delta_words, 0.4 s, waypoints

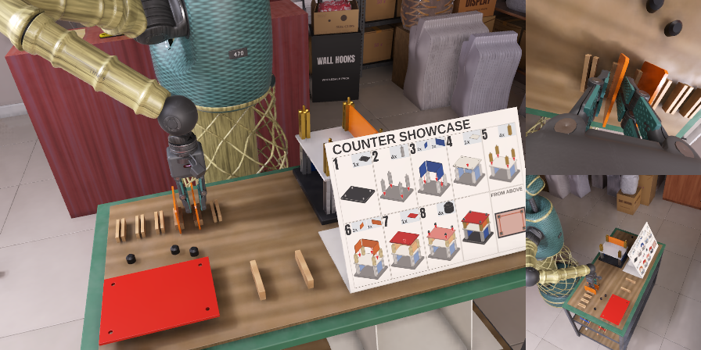R -218 647 866, -1 100 0, -97 -1 -23, 24. Camera 1491, -4 56 83, 100 8 0

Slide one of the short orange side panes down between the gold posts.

R down 2 tipaway 0 close 24
